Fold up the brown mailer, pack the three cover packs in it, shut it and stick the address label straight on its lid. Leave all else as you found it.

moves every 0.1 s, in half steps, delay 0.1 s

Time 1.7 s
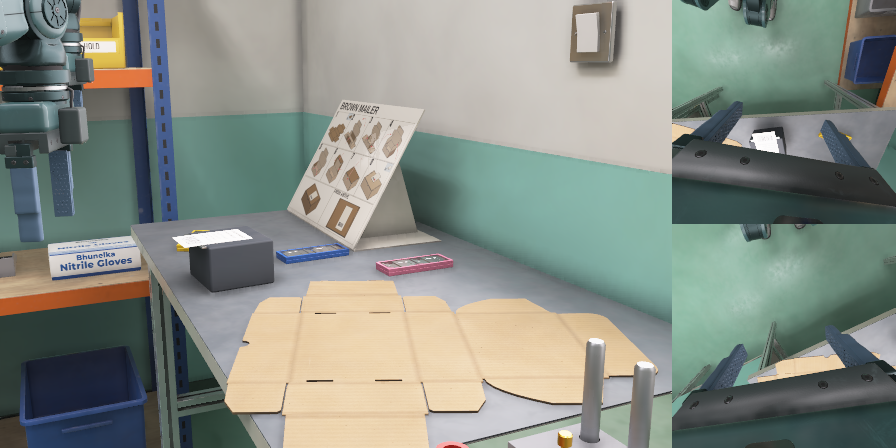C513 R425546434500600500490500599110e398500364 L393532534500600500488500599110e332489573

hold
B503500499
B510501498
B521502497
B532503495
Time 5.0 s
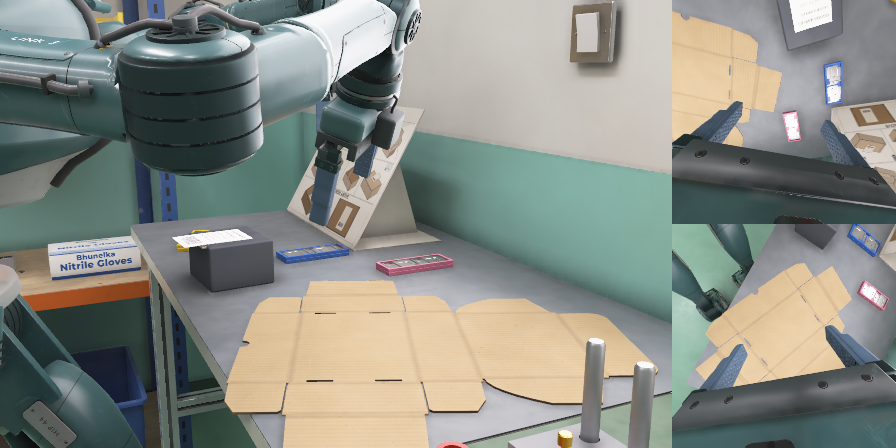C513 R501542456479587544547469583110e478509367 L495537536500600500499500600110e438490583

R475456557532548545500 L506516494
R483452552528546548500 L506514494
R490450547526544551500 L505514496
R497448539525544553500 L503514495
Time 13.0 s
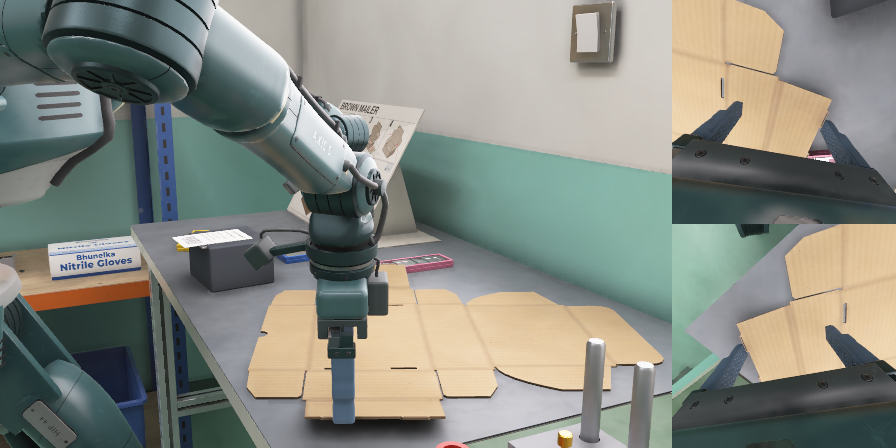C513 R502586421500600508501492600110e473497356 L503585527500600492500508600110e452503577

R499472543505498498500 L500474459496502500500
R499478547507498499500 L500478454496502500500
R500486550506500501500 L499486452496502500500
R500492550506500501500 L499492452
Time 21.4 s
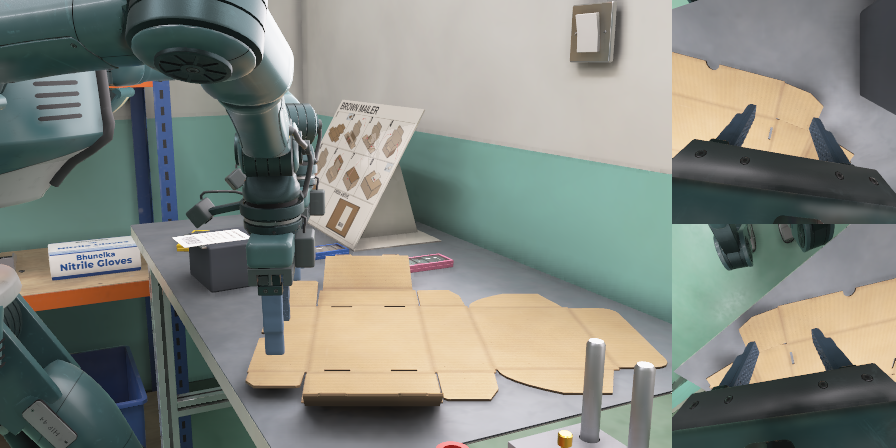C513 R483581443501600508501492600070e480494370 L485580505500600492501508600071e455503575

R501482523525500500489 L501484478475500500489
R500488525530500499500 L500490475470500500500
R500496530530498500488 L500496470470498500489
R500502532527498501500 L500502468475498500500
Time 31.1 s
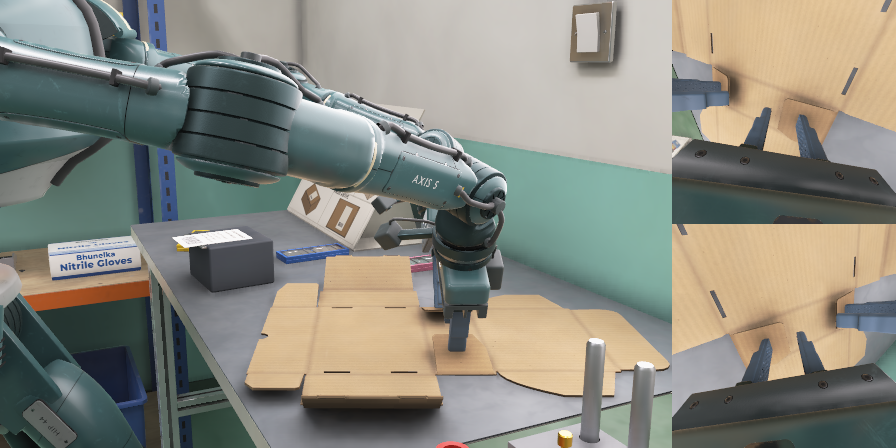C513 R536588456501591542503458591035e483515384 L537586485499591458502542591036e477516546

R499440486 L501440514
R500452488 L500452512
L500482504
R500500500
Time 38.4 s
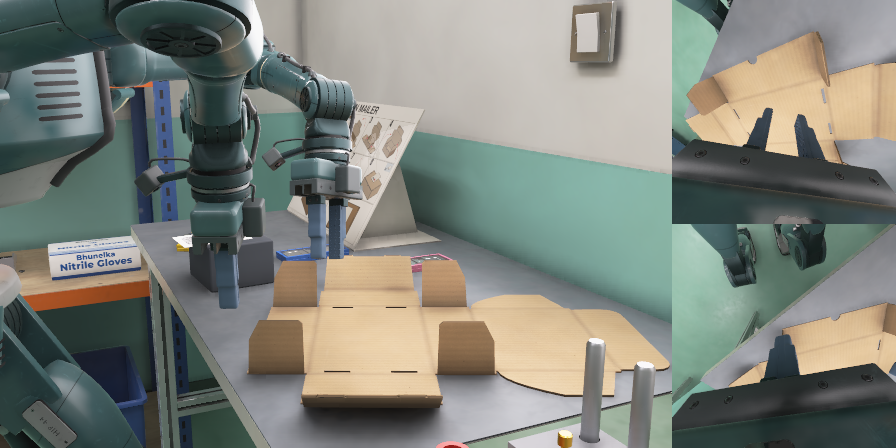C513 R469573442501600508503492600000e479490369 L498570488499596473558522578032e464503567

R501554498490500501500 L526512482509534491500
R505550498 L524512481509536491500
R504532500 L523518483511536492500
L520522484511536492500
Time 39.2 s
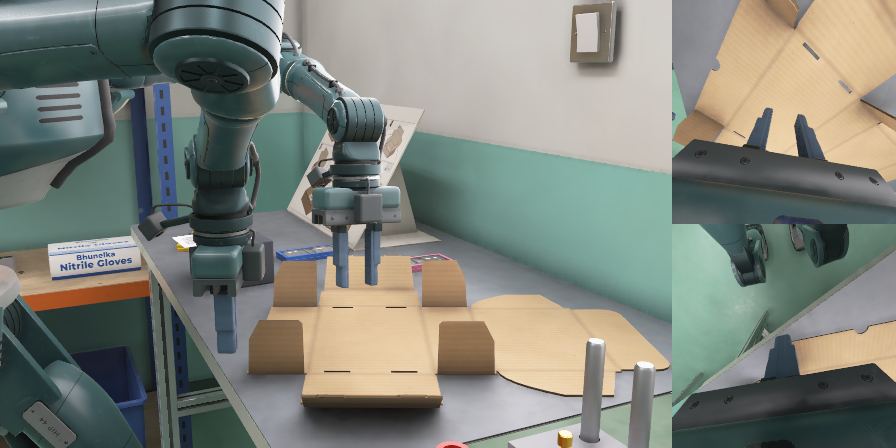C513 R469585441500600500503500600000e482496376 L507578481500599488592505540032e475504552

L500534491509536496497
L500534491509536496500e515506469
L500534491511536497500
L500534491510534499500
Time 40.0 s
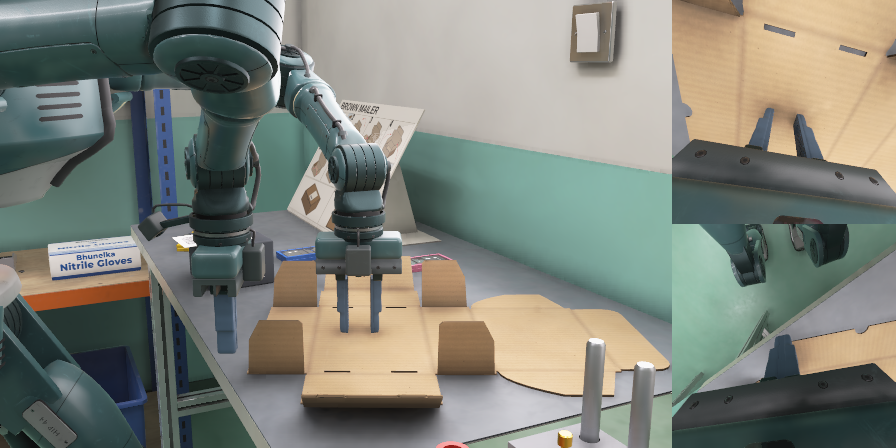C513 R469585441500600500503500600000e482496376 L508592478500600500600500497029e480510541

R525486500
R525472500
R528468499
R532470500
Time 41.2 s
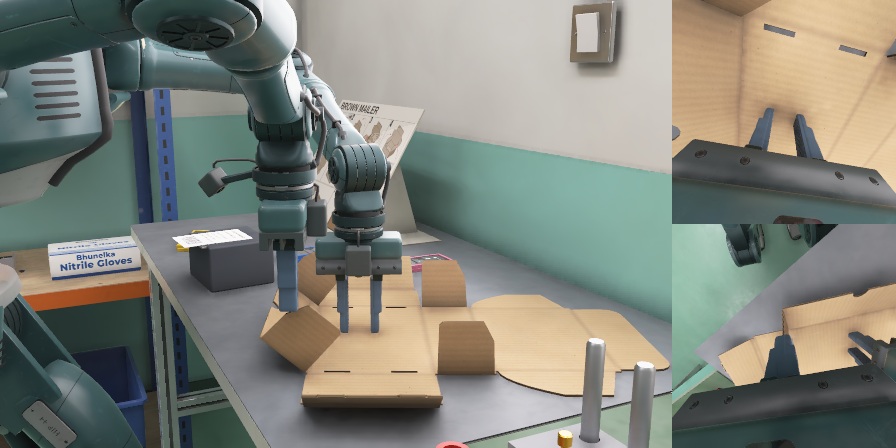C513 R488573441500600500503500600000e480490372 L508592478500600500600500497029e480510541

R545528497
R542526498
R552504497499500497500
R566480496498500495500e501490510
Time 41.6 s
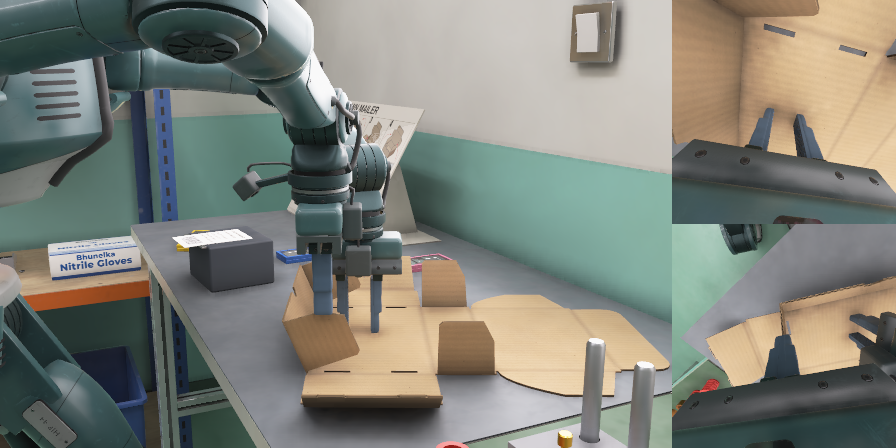C513 R498574441500600501503499600000e480492373 L508592478500600501600500497029e480510541

R583472498499500493500e503486515
R591482500499500493500e506498522
R594490500499500493500e509508525
R595494498499500493500e508508527
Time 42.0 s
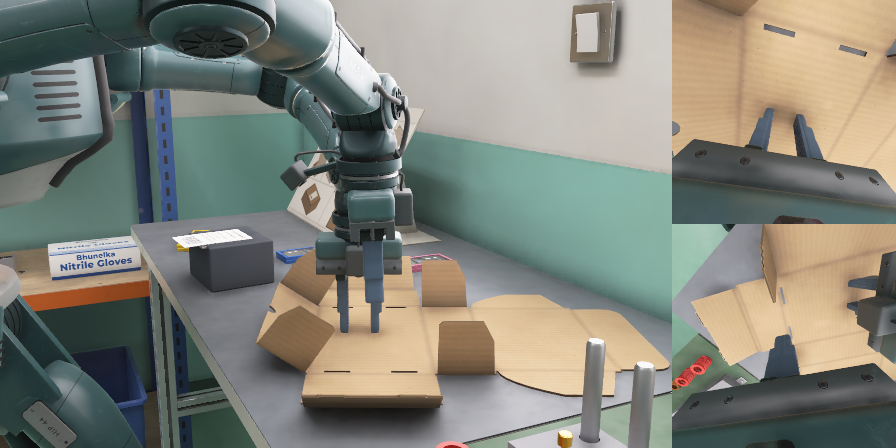C513 R514570440504600500503500600000e481491376 L508592478500600501600500497029e480510541

R595494498499500493500
R595496498499500493500
R595496498500500491500
R592502499500500491500
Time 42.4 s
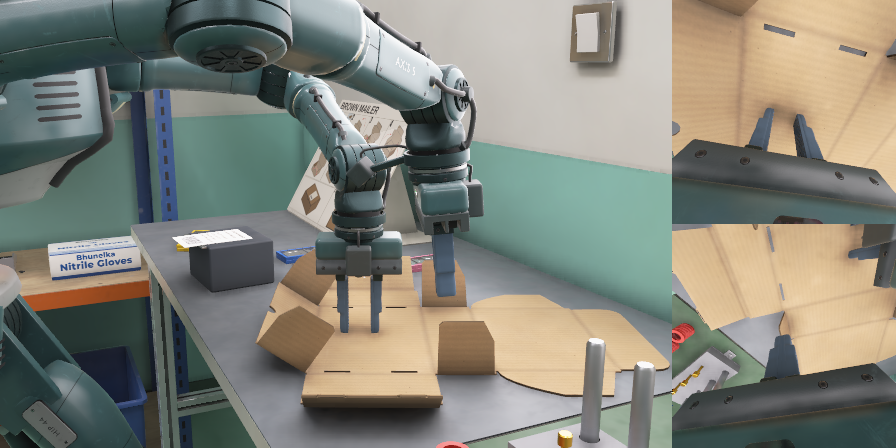C513 R533568439509600499503500600000e484494383 L508592478500600501600500497029e480510541

R576526499499500493500
R555556501499500493500
R528580499500500491500e502540522
R507586499500500491500
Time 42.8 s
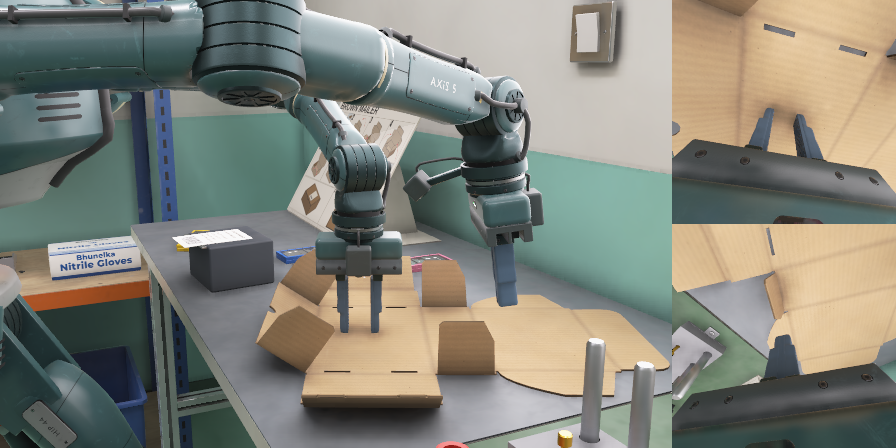C513 R549573439514599499503500600000e485501393 L508592478500600501600500497029e480510541

R497558501
hold
hold
hold
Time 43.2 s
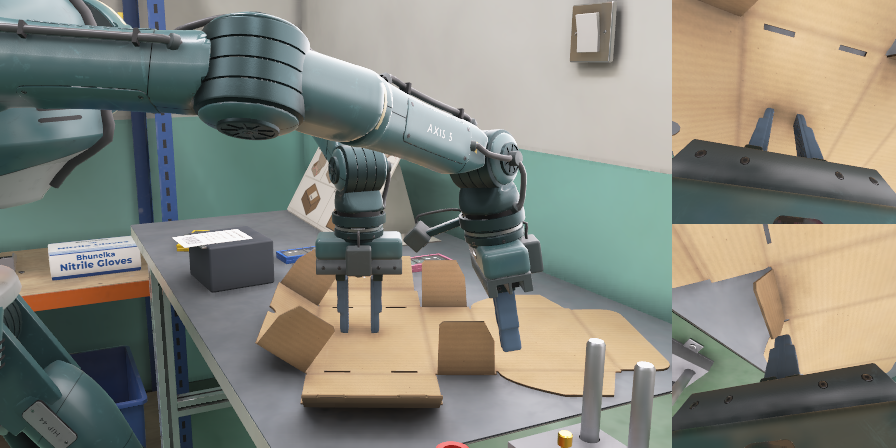C513 R549585439518598500502500600000e485507394 L508592478500600501600500497029e480510541

hold
hold
R502504501
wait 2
R503502499
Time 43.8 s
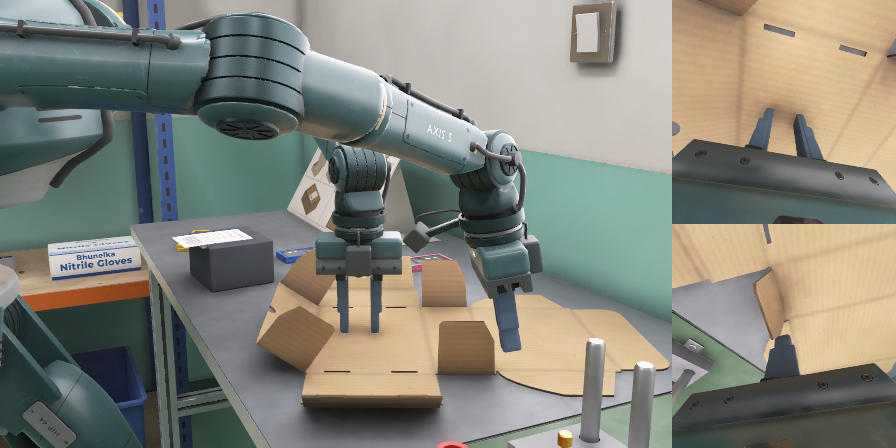C513 R550585439518598500502500600000e485507394 L508592478500600501600500497029e480510541

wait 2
R493502501
R483500502
R479486500500500496500
R478474499499500493500
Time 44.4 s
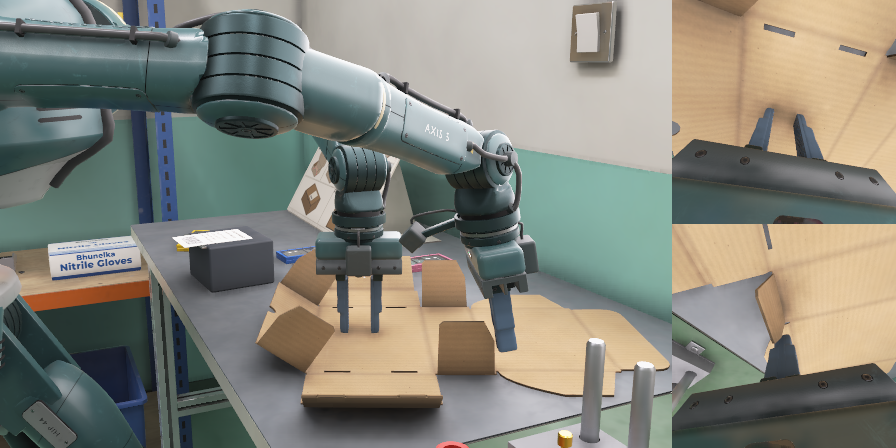C513 R548585439518598500502500600000e485506392 L508592478500600501600500497029e480510541

R472470501500500491500
R470472501500500491500
R462480502499500493500
R458484502498500495500e494466478
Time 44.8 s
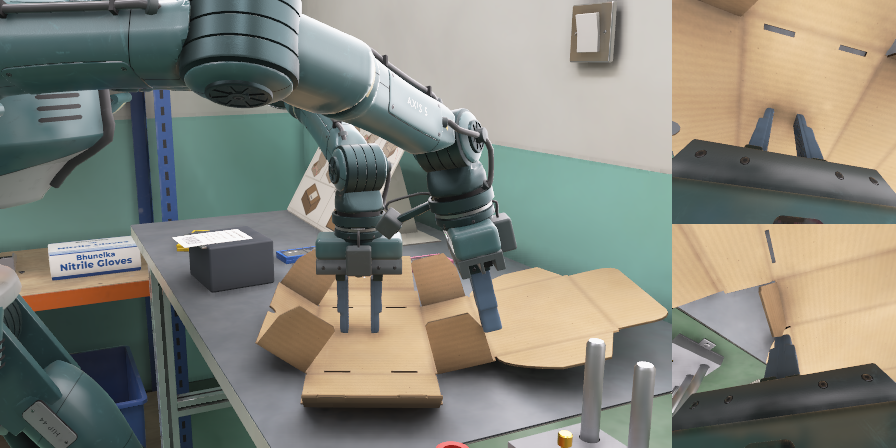C513 R543578439526597500503500600000e484499385 L508592478500600501600500497029e480510541

R455488503498500495500
R453494502500500496500
R453502502500500496500
R454508500498500495500
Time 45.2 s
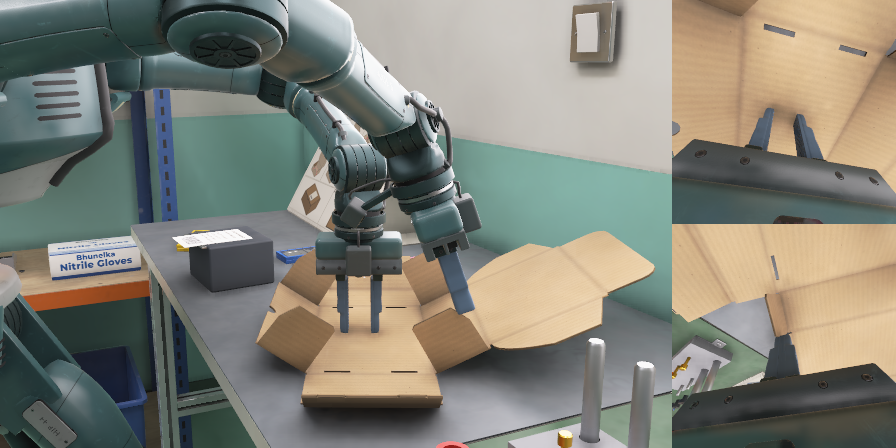C513 R535573440533594499503500600000e483492380 L508592478500600500600500497029e480510541

R454512500498500495500
R454516500500500496500
R454520500500500496500e497492494
R457522499498500495500
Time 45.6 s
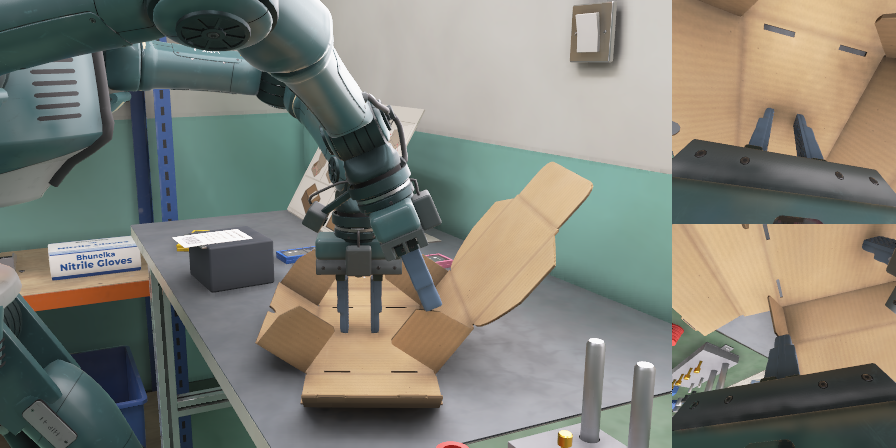C513 R526572440540592499502500600000e481489377 L508592478500600500600500497029e480510541

R462526499498502495500
R466526499499502493500
R478524499
R491518500 L499510502500498500503
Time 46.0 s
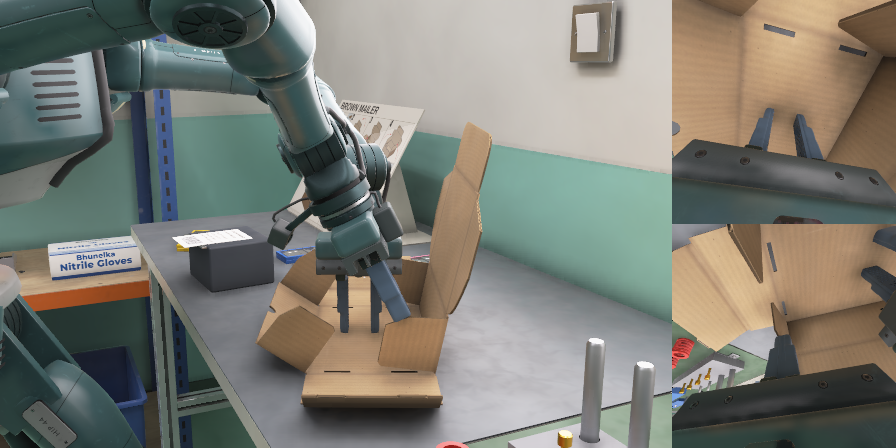C513 R518576440546589499503500600000e481489377 L508592478500600501600500497029e480510541

R501514498 L500474500
L499432502499500502515e498462512
L502402501498500499500e497444517
Re502508501 L498404503498500499519e492446518
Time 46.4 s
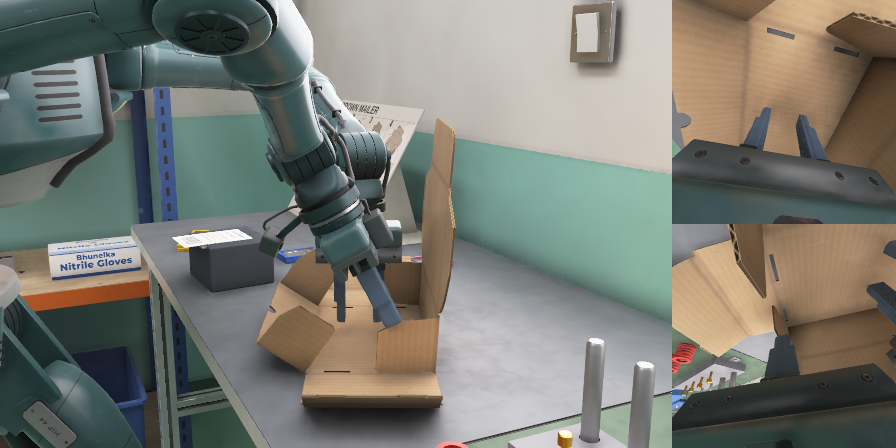C513 R517577440546589499503500600000e481490377 L508585478500600500600500497041e480506542

L488416518
L475430537500500500519
L459458557
L450482570502500501513
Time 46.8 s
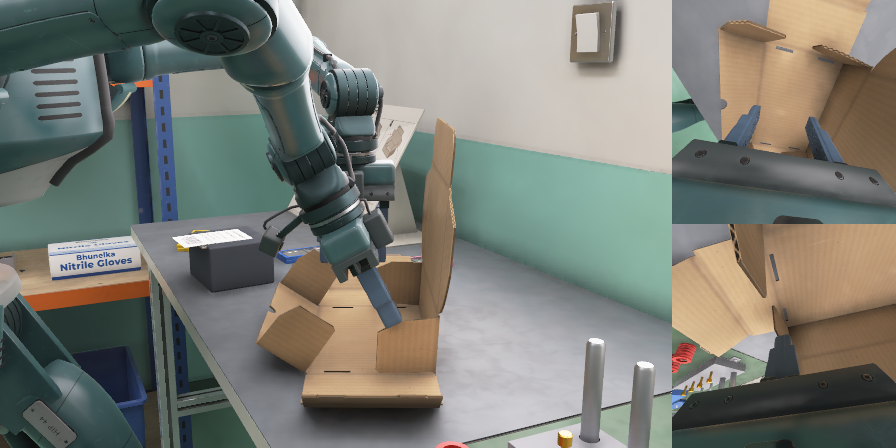C513 R517577440546589499503500600000e482490377 L505567482501600500600499497069e477496549

L445498579
L446512577
L461544563e454514550
Re501502503 L483570543e476524528
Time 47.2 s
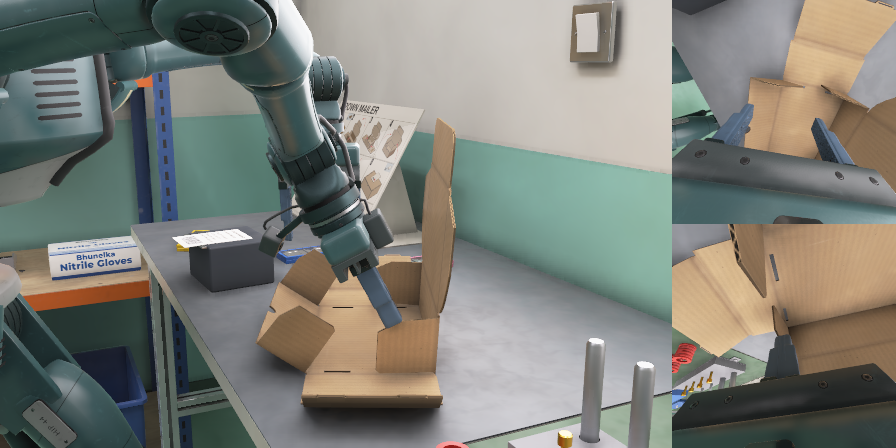C513 R517577440546589499503500600000e482490377 L493565498501600500600499497082e465496565

L508548523
L528512507
L538496501
L542496498500500500497
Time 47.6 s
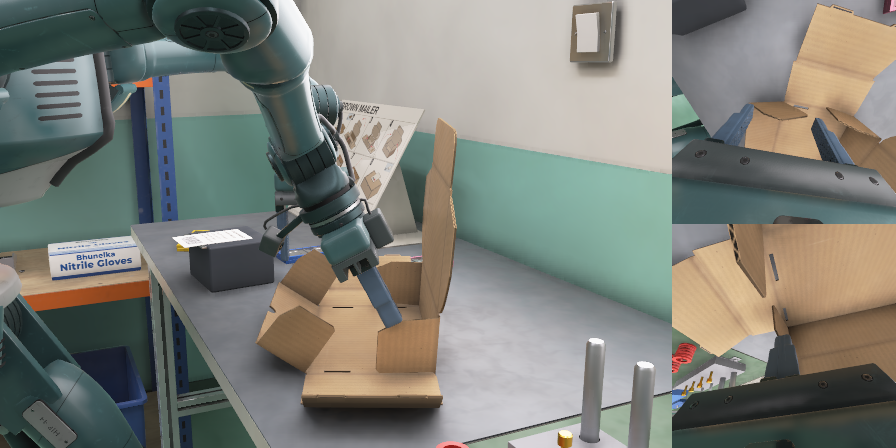C513 R517577440546589499503500600000e482489377 L493574503500600500600500497082e463499568

L541498500
L541502500
L541508500
L542512498501498498497
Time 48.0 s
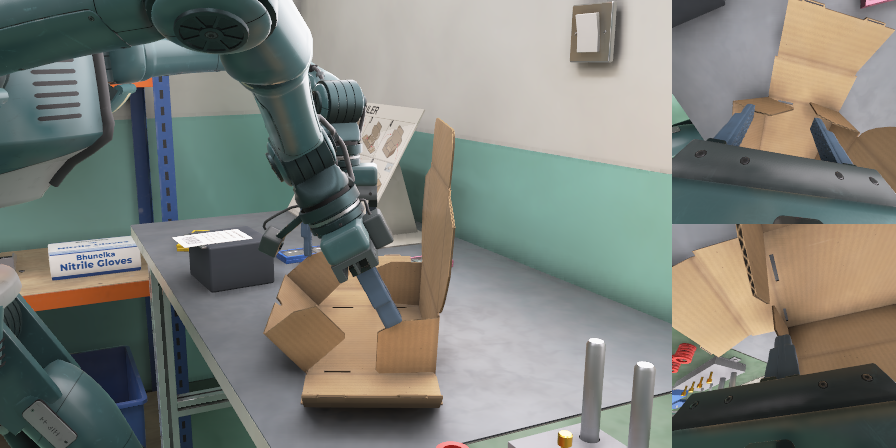C513 R517577440546589499503500600000e482490377 L502572503500600500600500497079e465499565

L541516500
L537522500
L523526499
L509530500499500497487e507508492
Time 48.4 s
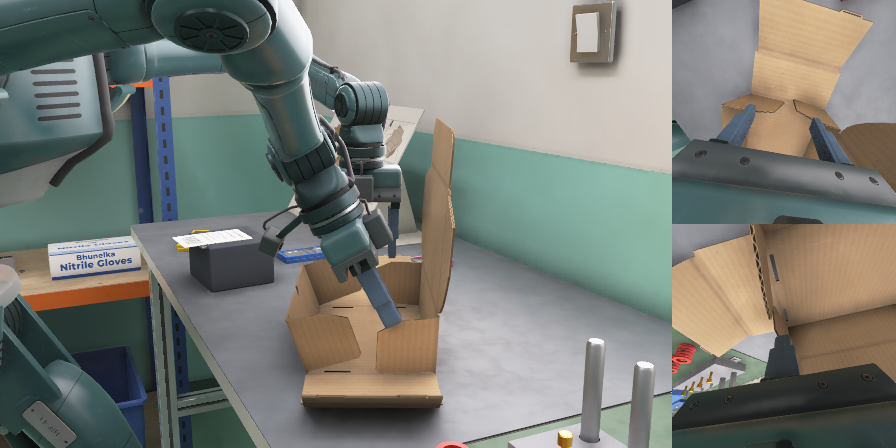C513 R517577440546589499503500600000e482490377 L510573503499600500600501498076e469500561

L499532502
L495530502
hold
hold
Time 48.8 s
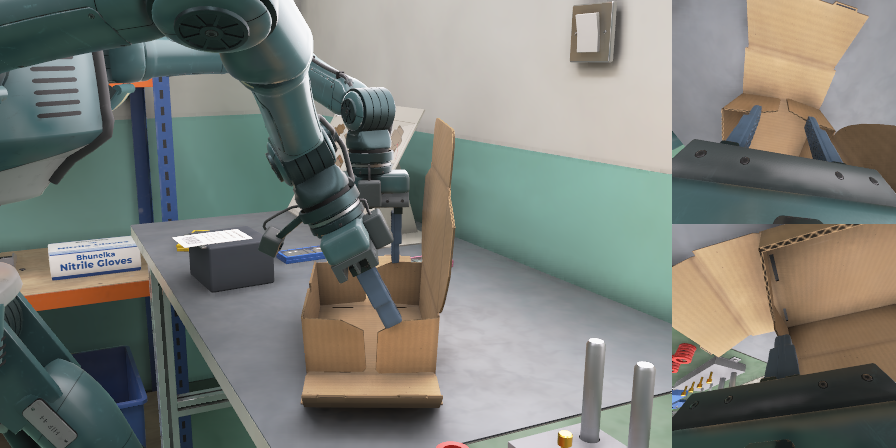C513 R517577440546589499503500600000e482489377 L512575503501600500600499498061e469500560

R496476491499500502500
R484446480502500505500 L490526501502500501517
R475444459505498512500 L489522503
R470466435506498517500 L487522502
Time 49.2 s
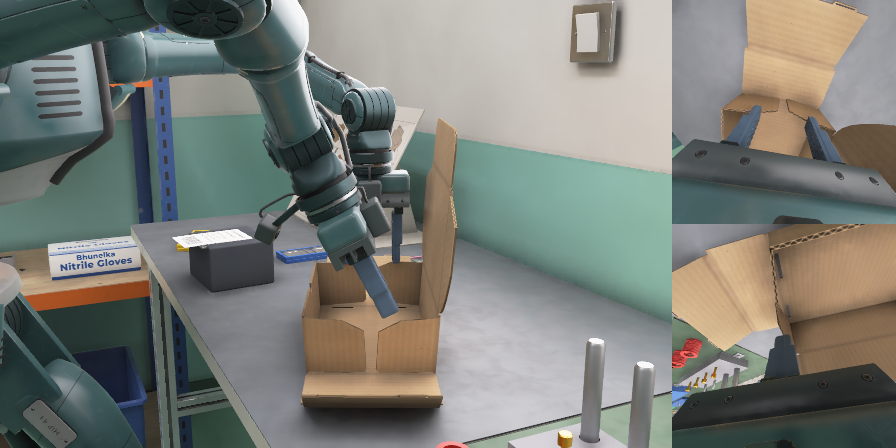C513 R515571438544590499503499600000e480486374 L512575503501600500600499498066e469500561

R473488421507498520500e451488411
R475500417509498521500e446498413
R482510417509498521500e446510420
R491520417506498522500
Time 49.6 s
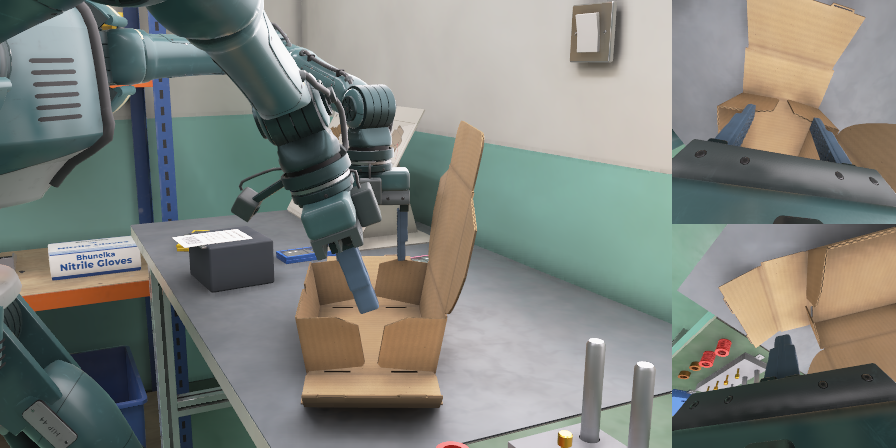C513 R508567423532595505502494600000e470483355 L512574503501600500600499498077e469500561

R499532419506498522500
R503542424507498520500
R505554434507498520500e474550465
R505568450507498520500
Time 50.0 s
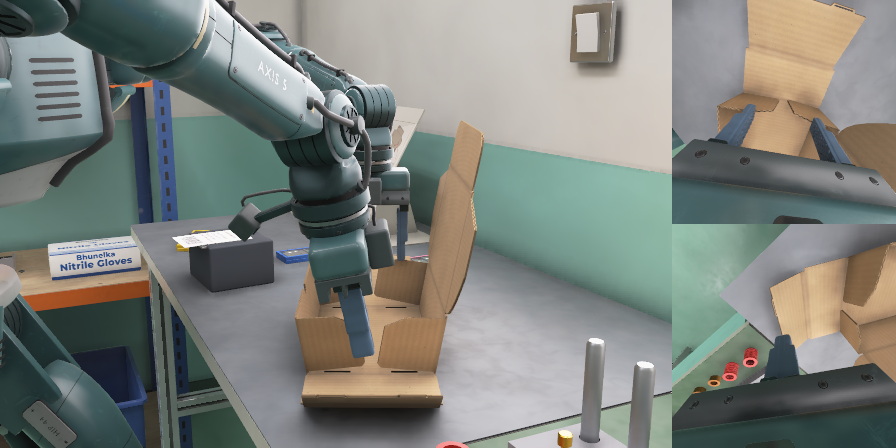C513 R507573406516598512502488599000e460489342 L512574503501600500600499498077e469500561

R504580477507498520500
R505580503505498516500
R503552531504500509500
R502518549503500502500
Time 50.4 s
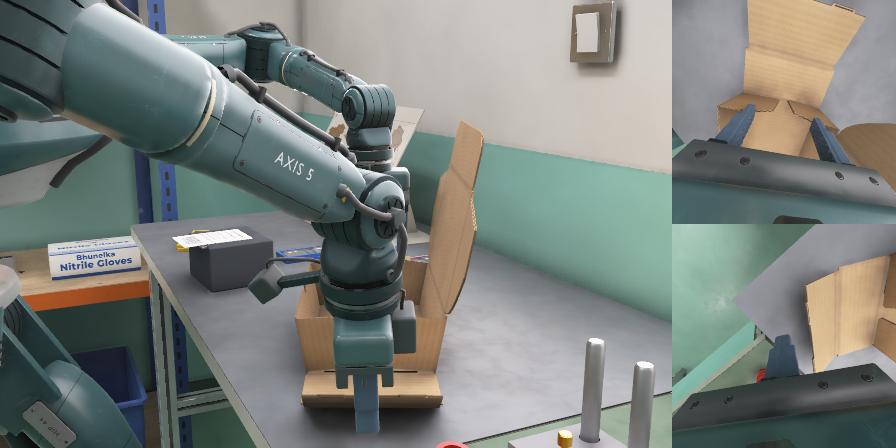C513 R507589400502598517502483598000e461499342 L512574503500600500600500498077e469500561

R502498558505500498500
R500494557507500499500e520498522
R501488560511500497500e515494518
R505474549508502493500
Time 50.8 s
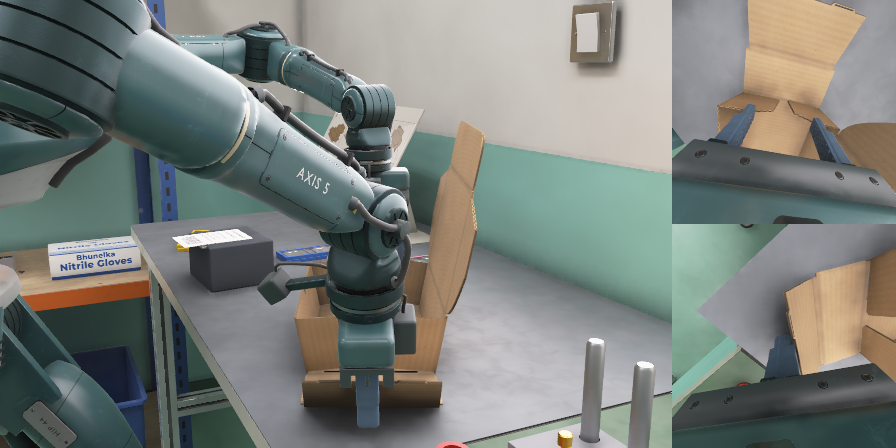C513 R507591410501598522503478598000e466501347 L512574502501600500600499497077e469500560

R506458535506504490500
R508452527502504488500
R508450527502504485500
R509452530500504484512 L490528501500500500491
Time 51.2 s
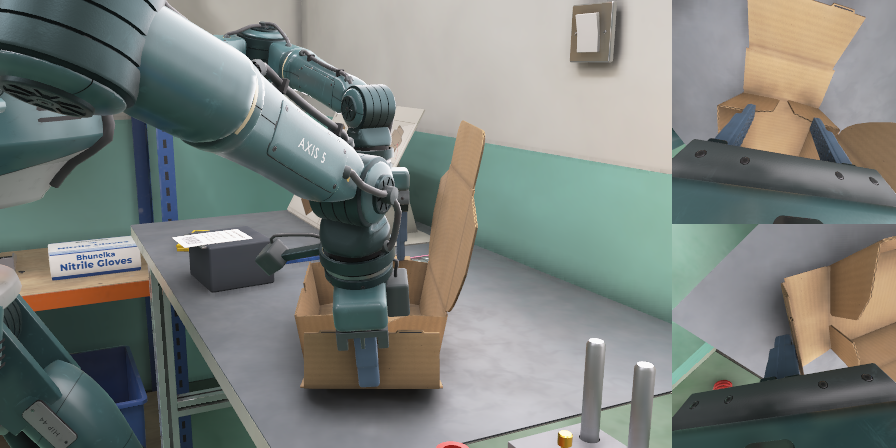C513 R508583419509596525503474597000e467497348 L512574503501600500600499498077e469500561

R508456534500504484500 L490530501
R510462540498504483521 L490530501
R510470544491504483500e524470536
R510476547484504484512e534464558
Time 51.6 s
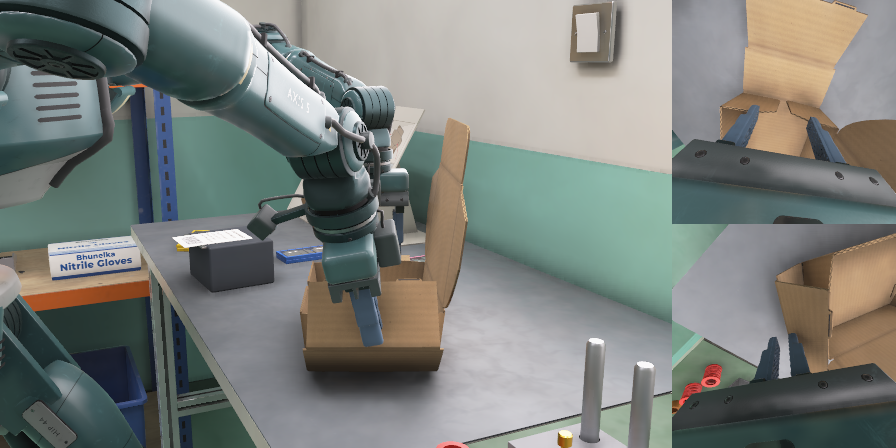C513 R510574425521595524503475597019e468493350 L512574503501600500600499498067e469501561

R510486547477502483500e540472572
R509496546475502484510
R510502544475502484500
R511506543477502483513
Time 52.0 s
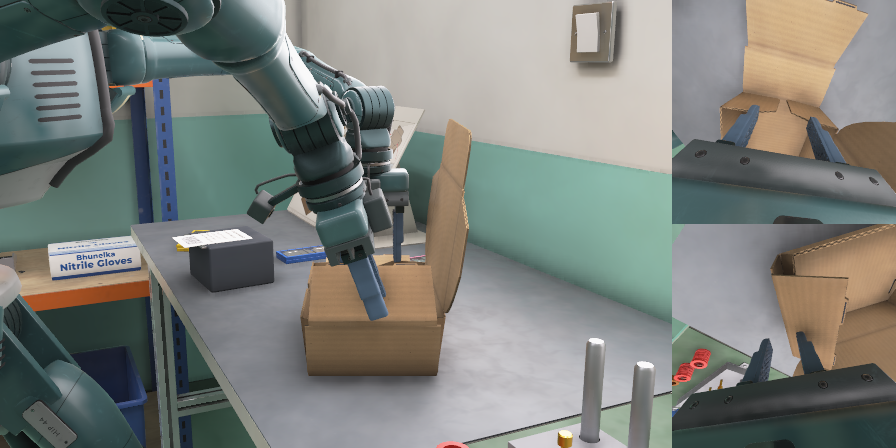C513 R512570435534594509502489599039e476487364 L512574502501600499600499498067e469501561

R511516538486502481500
R510528531496502479500
R510542519500500479500
R510552506499500481495e511534525
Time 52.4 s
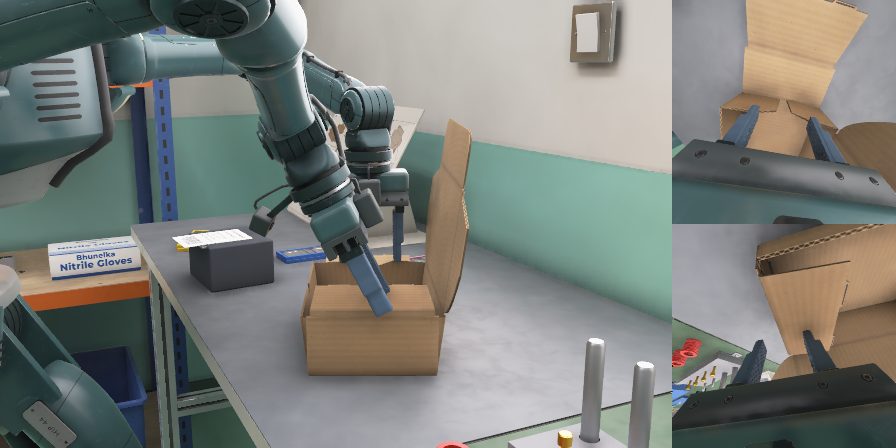C513 R514572443547588499503500600052e481488378 L512574502501600499600499498067e469501561

R511558497499500481500e510538524
R511556492498500483500
R505538491499500490500
hold
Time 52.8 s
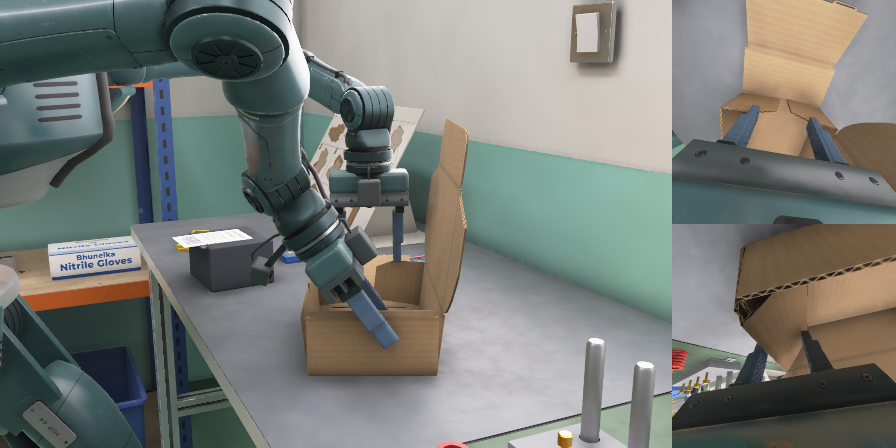C513 R516583443559581499503500600047e484495382 L512574503501600499600499498067e469501561

hold
hold
R501508494499500502486
R500510491499500502472
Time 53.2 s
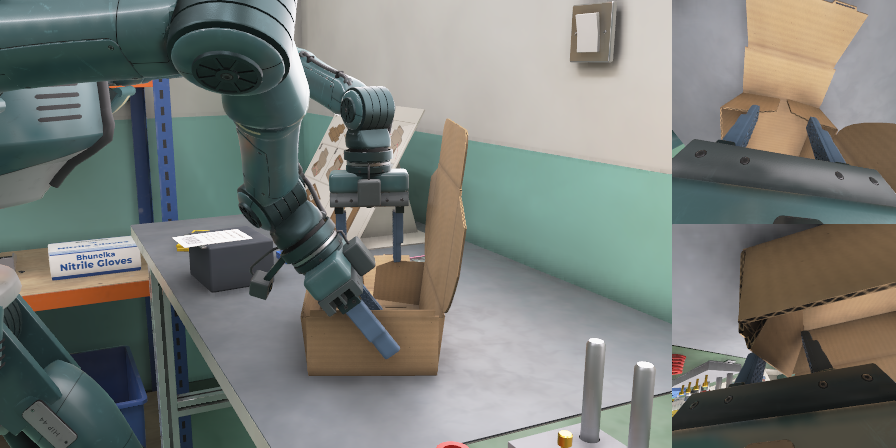C513 R516584443561579499503499600047e484497382 L512575503501600499600499498067e469501561

R501512487
R503510481496502503475
R505510478
R504512484
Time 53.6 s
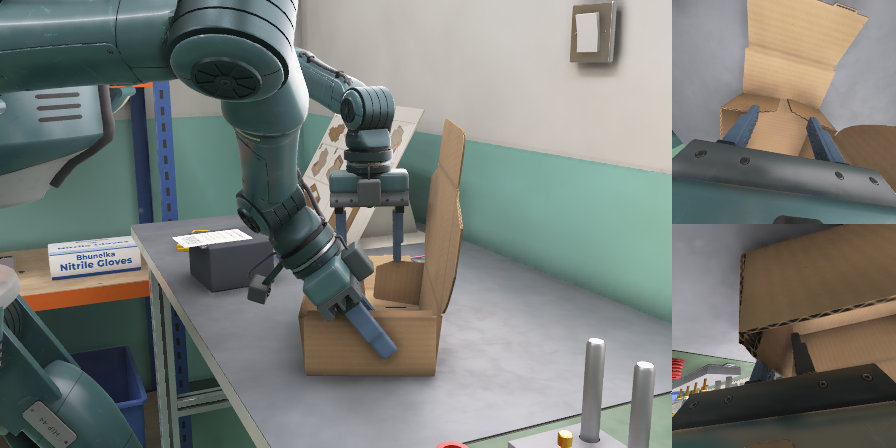C513 R516586443560580500502498600018e484498382 L512575503501600499600499498067e469501561

R506510490
R506512490
R506524490
R505540491e501534498
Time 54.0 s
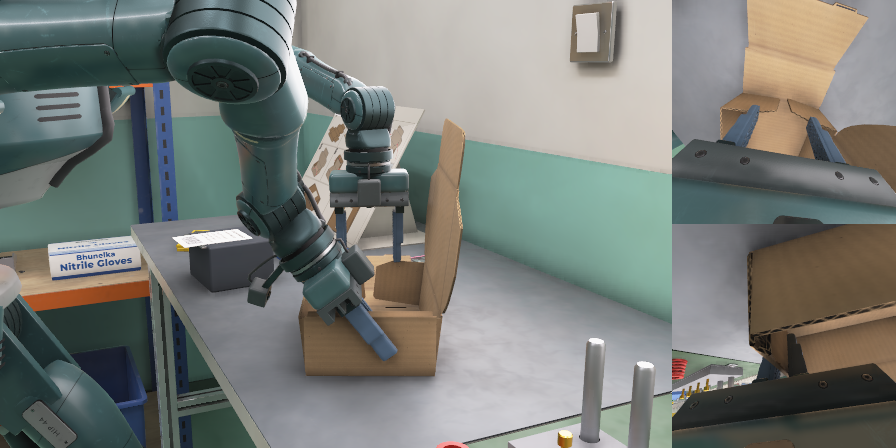C513 R516586442560580500502499600010e483498381 L512575503501600499600499498067e469501561

R503550490497500501500e498552492 Le501504498
R503554490
R503552490
R503550490
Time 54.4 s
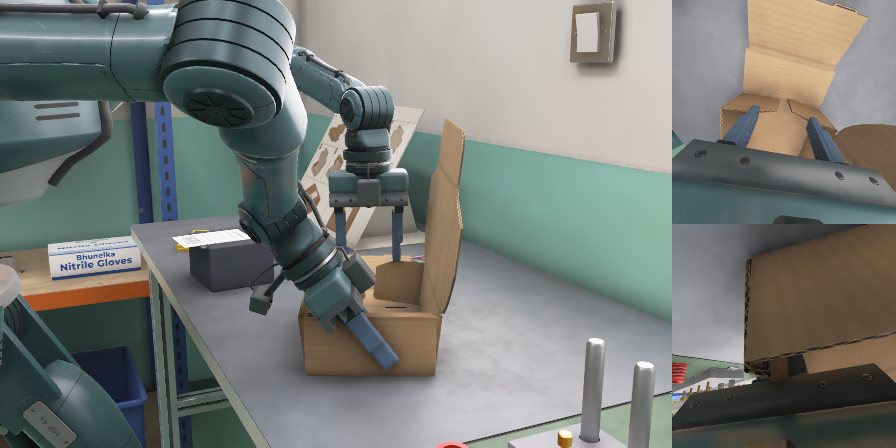C513 R516589442560580498503500600010e483503380 L512574503501600499600499498067e469500560

hold
R505546491500500496503
R505542491
R506540490
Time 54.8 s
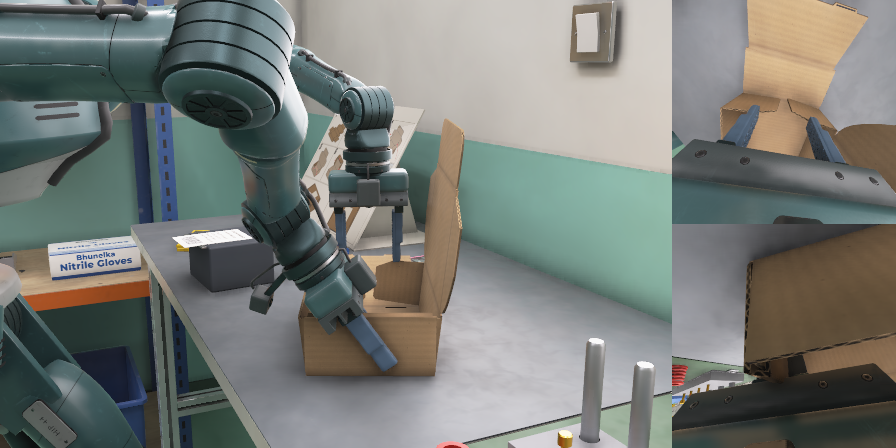C513 R516590442558581498503500600010e483503380 L512574503501600499600499498066e469500560

R508538490
hold
hold
hold
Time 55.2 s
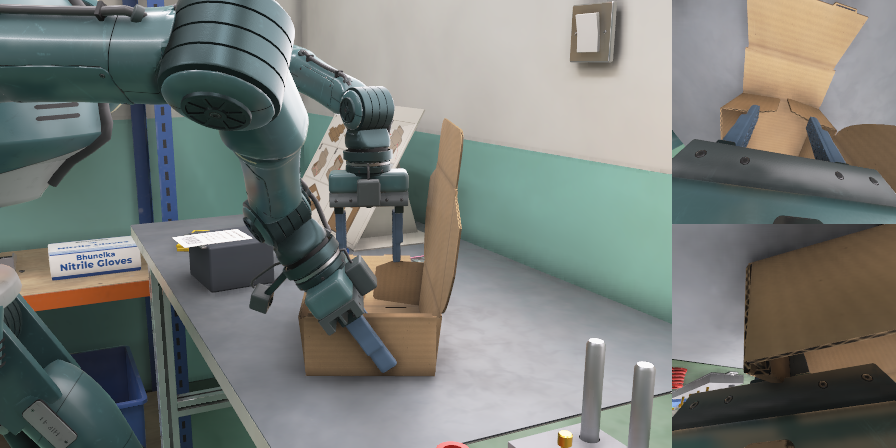C513 R515590442557582499503499600013e483503380 L512575503501600499600499498066e469500560

hold
R508522490496500491503 L490528501501500503497
R508506490496500491506 L489530503501500503492
R508490493
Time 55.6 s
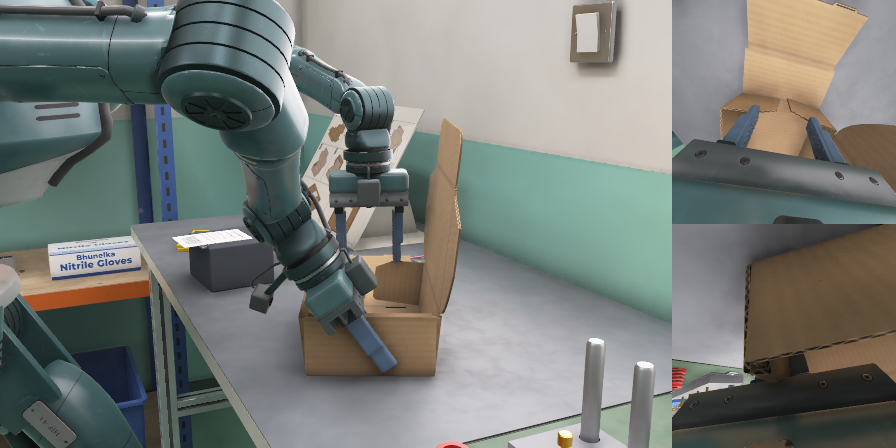C513 R515590442557582499503499600016e483503380 L512575503501600499600499498066e469500560

R509478496498500492490 L489526503
R506484497
R501500498
R503508495499500497500
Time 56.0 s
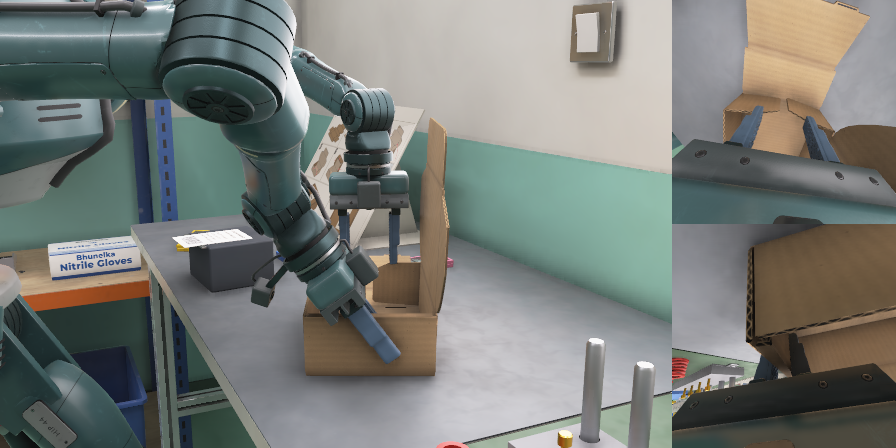C513 R516586442559581498503500600012e483502379 L512575503501600499600499498057e469500561

R503510495
R503522495e501506503
R501538494e501520507
R501550494e501528507
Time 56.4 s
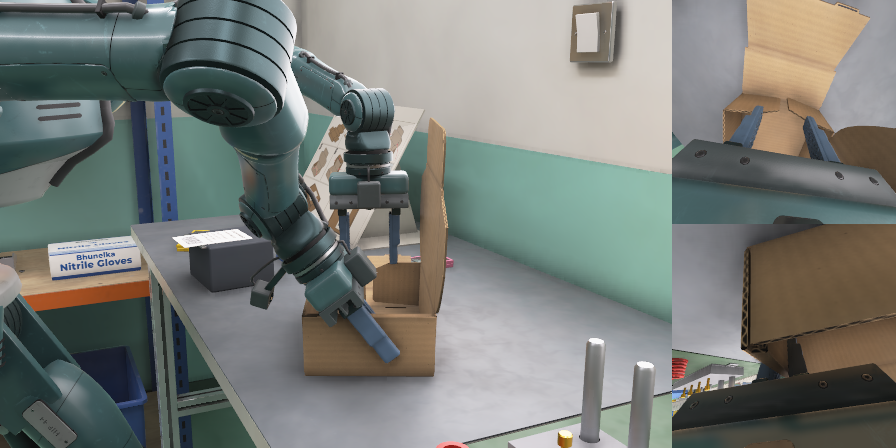C513 R517587442561580498503500600010e483502380 L512575503501600499600499498057e469500561

R499556493
R499554493
L490526501503502504500
hold
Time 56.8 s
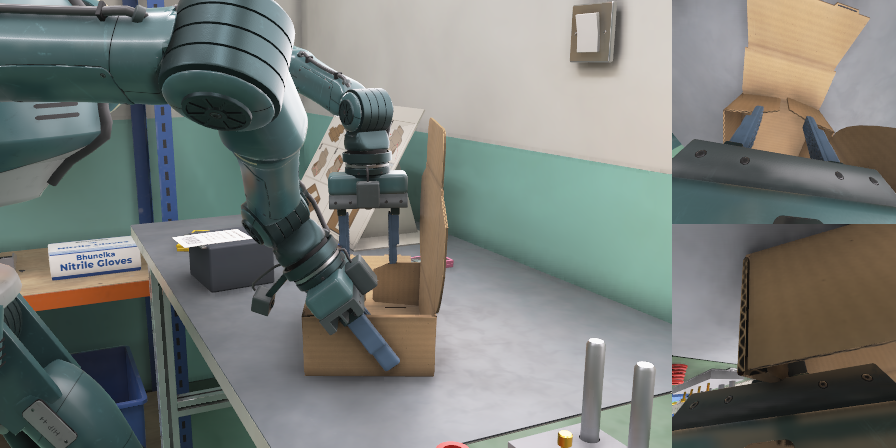C513 R516589442559581498504500600010e483503380 L512575503502600499600498498057e469500561

R504548493498498495503
R504544493
R505542491
hold
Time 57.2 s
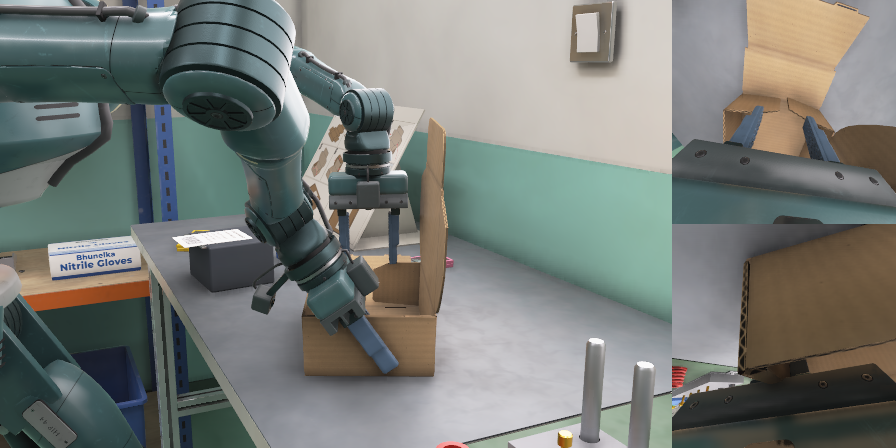C513 R516590442557582498504500600013e483503380 L512575503501600500600499498057e470500560

R505538491
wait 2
R505540491499500490493
R505542491
hold
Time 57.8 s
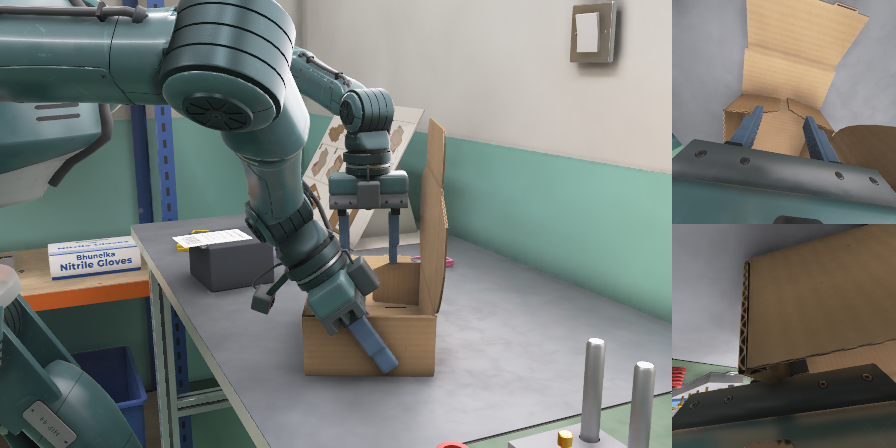C513 R516590442557582499503499600011e483504380 L512575503501600500600499497057e470500560

hold
R506544494
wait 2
R506540494500498491510
R506534494500498491515
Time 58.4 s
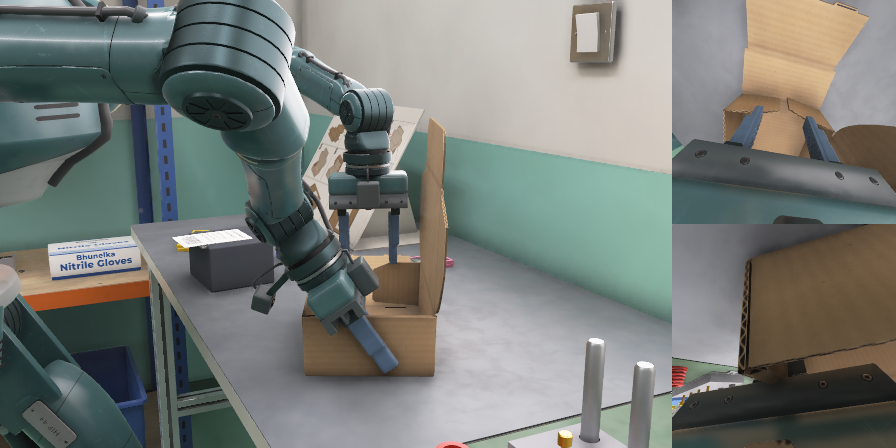C513 R516590442557582498504500600009e483503380 L512575503501600500600499497057e470500560

R505518496
R505502498499500490509
R505490498
R504480500500498491505e502488501
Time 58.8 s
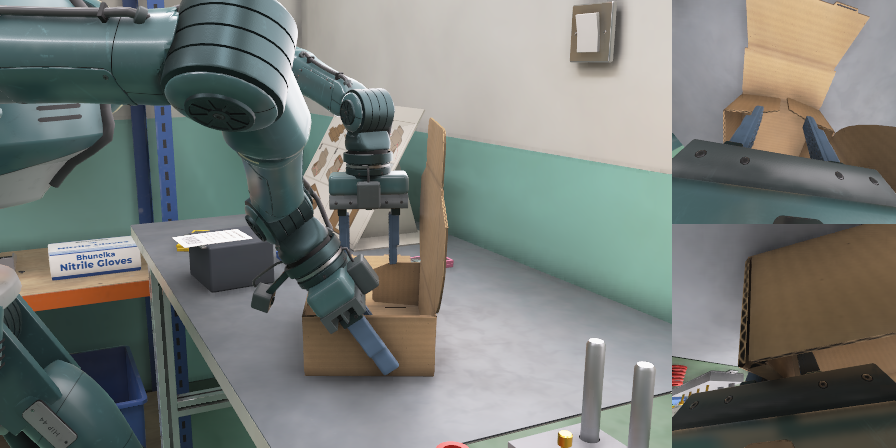C513 R516589442557582498503500600029e483503380 L512575503501600500600499497057e469500561

R503472502
R503472504
R503484504
hold
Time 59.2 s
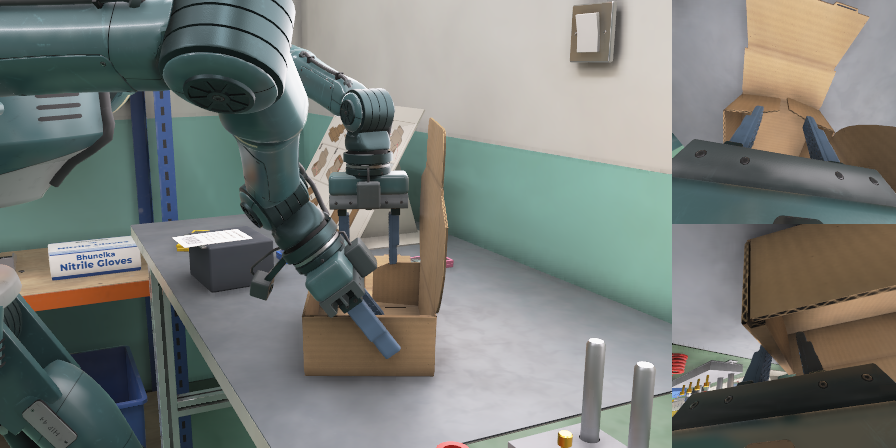C513 R517584442560580499502500600034e483500379 L512575503501600500600499497057e469500561

R500502500
hold
R501506498500500500486 L490526501501500503504
R501522498 L490522501
R500538496500502500484 L489514503501500503503
